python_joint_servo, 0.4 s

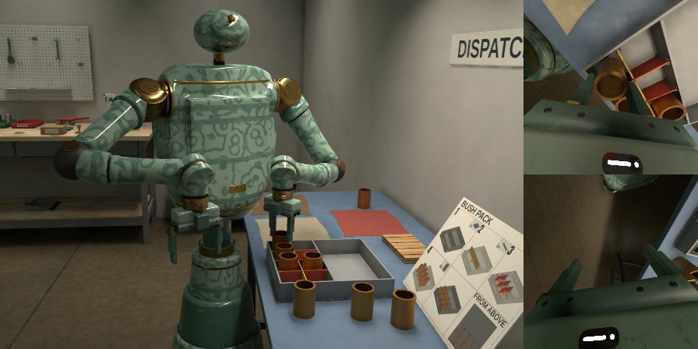R joints 53 55 -72 120 97 -106 96, 352 -238 155, 0 0 -100, 0 100 0, 110. L joints 24 31 -67 128 82 -132 52, 232 108 94, -1 0 -100, 95 30 -1, 55. Torso joints 480. Base. Camera 1352 -695 634, -81 53 -24, 54 84 1
right.servo_j([0.920, 0.958, -1.264, 2.099, 1.691, -1.851, 1.677])
right.gripper.move(0.110)
left.servo_j([0.414, 0.545, -1.162, 2.228, 1.430, -2.304, 0.902])
left.gripper.move(0.055)
torso.move(0.480)
base.move(0.000, 0.000, 0.000)

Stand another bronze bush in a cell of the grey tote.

right.servo_j([0.920, 0.959, -1.264, 2.100, 1.690, -1.851, 1.677])
left.servo_j([0.397, 0.543, -1.161, 2.203, 1.384, -2.266, 0.860])
left.gripper.move(0.044)
